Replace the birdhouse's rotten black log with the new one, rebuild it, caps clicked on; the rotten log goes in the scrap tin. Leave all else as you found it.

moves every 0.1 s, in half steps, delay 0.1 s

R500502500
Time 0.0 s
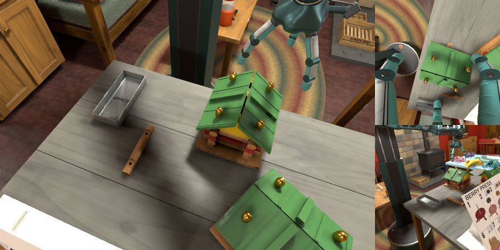C555 R554586357500600500447500415148t500416653i573542653m427542653e518515401

R500496500
R500484500e500478500
R501470498e500462500
R501468498e500460500
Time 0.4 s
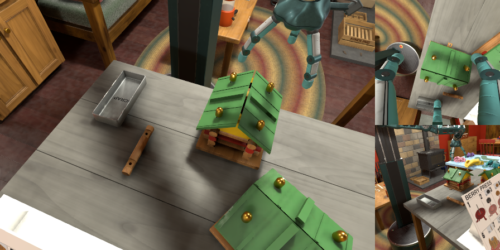C555 R554583357500600500447500415148t500416653i573542653m427542653e518514401

R499480502e500472500
R500492500e500486500
hold
hold
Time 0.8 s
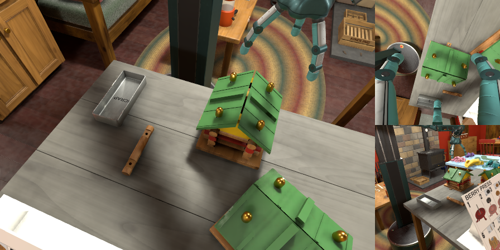C555 R554579357500600500447500415148t500416653i573542653m427542653e518508401

hold
hold
R496502499t500504500i496498500m504498500
R493502497t500510500i492495500m508495500e498488496
Rt500512500i490494500m510494500
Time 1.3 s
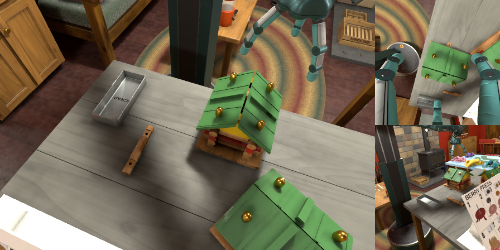C555 R554579357500600500447500415148t500417653i572542653m428542653e518509401

Rt500510500i491495500m509495500
Rt500507500i491495500m509495500
Rt500505500i491495500m509495500
Rt500505500i491495500m509495500
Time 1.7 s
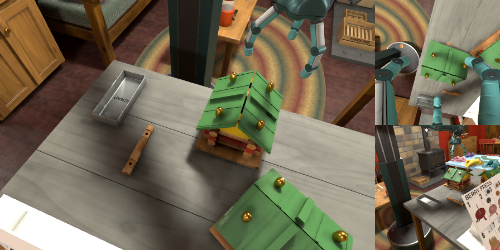C555 R553579356500600500447500415123t500430653i560535653m440535653e518508400

Rt500506500i491495500m509495500
Rt500507500i490494500m510494500
R498504499t500508500i490494500m510494500
Rt500508500i490494500m510494500
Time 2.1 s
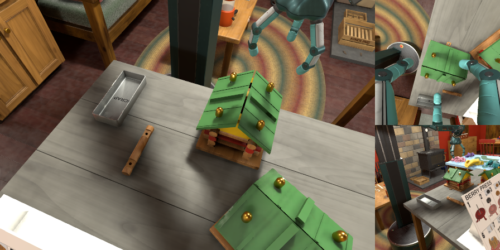C555 R553579356500600500447500415105t500436653i551529653m449529653e518508400

Rt500508500i490494500m510494500
Rt500508500i490494500m510494500
Rt500508500i489494500m511494500
Rt500510500i489494500m511494500
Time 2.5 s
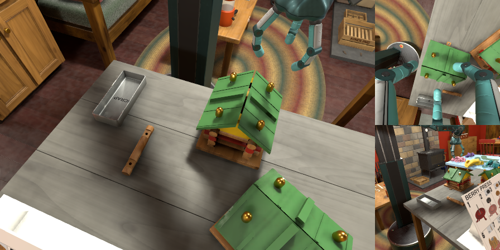C555 R553579356500600500447500415077t500447653i538522653m462522653e518508400

R497502497500502500500t500512500i489494500m511494500
R488506490499506502500t500512500i489493500m511493500
R474510481496512505500t500513500i490494500m510494500e488512496
R459516472497518507500t500513499i494497499m506497499e477520497
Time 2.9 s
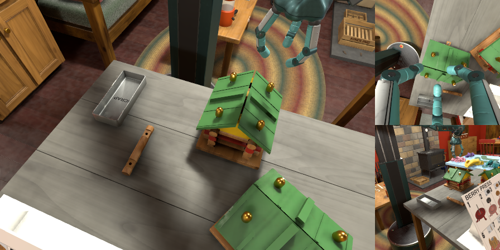C555 R552579356499600500446500416049t500460653i525515653m475515653e517508400

R444518465495526509500t500513499i496498499m504498499e469528493
R429522461494534511500t500504499i497498499m503498499
R413522458494540513500t500509496i485491493m515491493
R399528459494546513500t500501500i499500500m501500500
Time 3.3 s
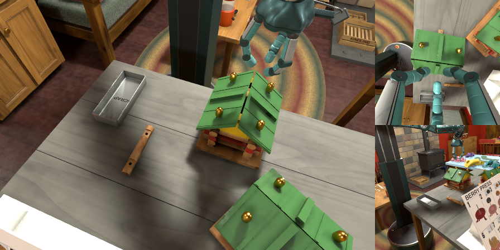C555 R540583349493600497432493427029t500474652i519511652m481511652e511515399

R388526461494552513500t500502501
R374528468493558515500t500500502
R364526477493564515500t500503501
R357528489491568514500t500511496i486492493m514492493
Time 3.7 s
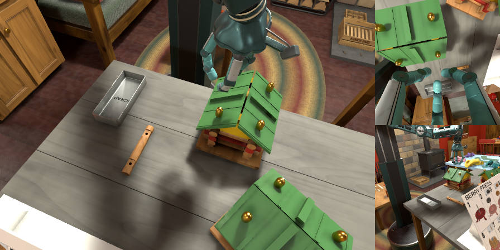C555 R516588342482598499411483457025t500477652i517510652m483510652e499524400

R352524501493572512500t500523488i471483480m529483480
R354522515494574511500t500499501i502501501m497501501
R357520531492578509500i512507506
R361518544491580508500
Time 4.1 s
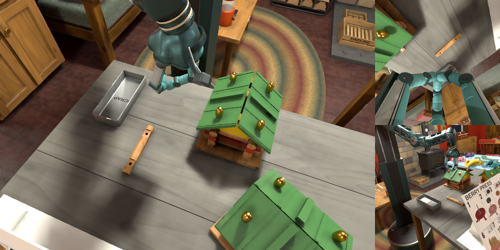C555 R486592343474596506404474508000t500490647i506503646m494503646e484539406

R369514556491580505500
R380512565490580502500
R391508571490580500500
R404504577488576498500
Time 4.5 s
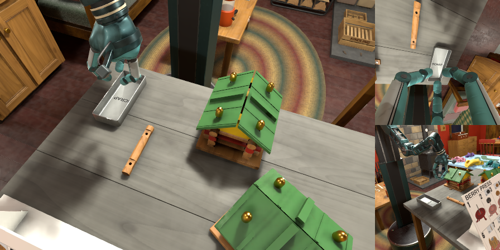C555 R458595355477596515426473561024t500479653i518510652m482510652e472553420

R416502579488574498500
R430500577487570497500
R441496576485566496500
R452494572485560496500
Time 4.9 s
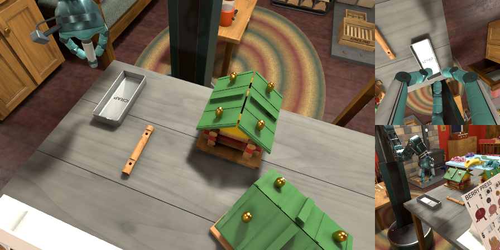C555 R441595372488598515468482593025t500479653i518510652m482510652e466563435

R461492564487554494500
R469492557488548496500
R475492550490540497500
R482492542490534497500
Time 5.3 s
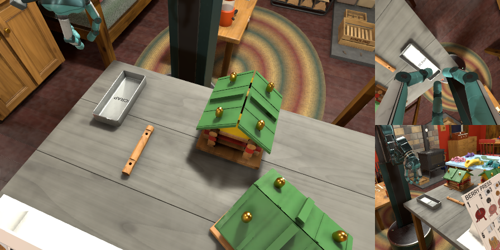C555 R432593386497600507508493599025t500479653i518510652m482510652e466568448

R486492533491526498500
R493496525494520498500
R495498516497512497500
hold
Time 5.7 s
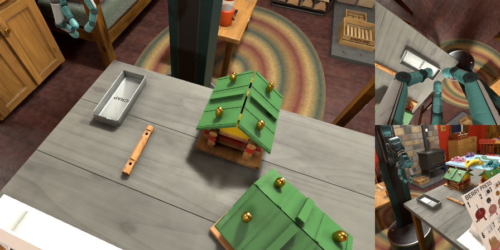C555 R430592393500600501528499596025t500479653i518510652m482510652e467571454

R499502502500502500500
hold
hold
hold
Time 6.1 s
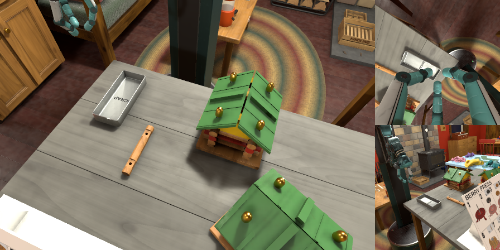C555 R429591394500600500531500595025t500479653i518510652m482510652e467571455

B500500502
B500500507
B500500514
B500500522
R501502498 B500500530
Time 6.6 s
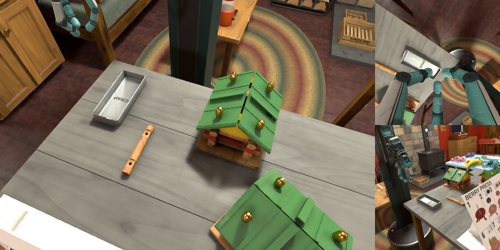C555 R431591393500600500529500596025t500479653i518510652m482510652e468571454

B500500537
B500500543
R501502498500498500500 B500500549
B500500555
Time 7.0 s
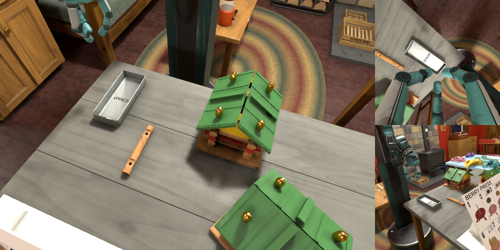C555 R442591387500600500519500598025t500479653i518510652m482510652e472571452

B500500560
R502502501 B500500566
B500500570
B500500575
